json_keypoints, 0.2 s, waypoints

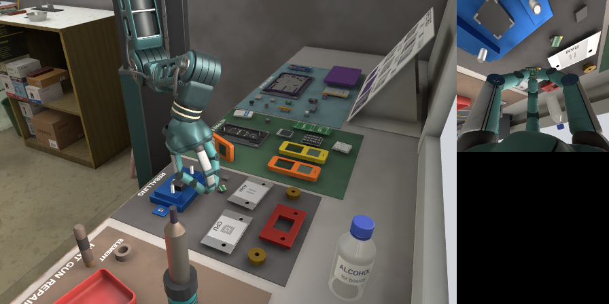R 392 195 66, 22 34 -92, -2 94 34, 12, tips 0 -17 153, 16 9 153, -7 4 152. Base. Camera 982 251 518, -85 -2 -53, -2 100 0
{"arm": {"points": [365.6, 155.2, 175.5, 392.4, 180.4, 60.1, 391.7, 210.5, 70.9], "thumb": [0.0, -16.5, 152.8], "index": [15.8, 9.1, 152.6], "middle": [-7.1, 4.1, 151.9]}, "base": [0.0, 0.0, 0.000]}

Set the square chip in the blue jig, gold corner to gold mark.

{"arm": {"points": [360.1, 149.9, 178.6, 381.0, 174.0, 62.5, 378.0, 193.1, 67.6], "thumb": [0.0, -14.2, 151.9], "index": [13.2, 7.8, 151.5], "middle": [-5.9, 3.2, 151.2]}}
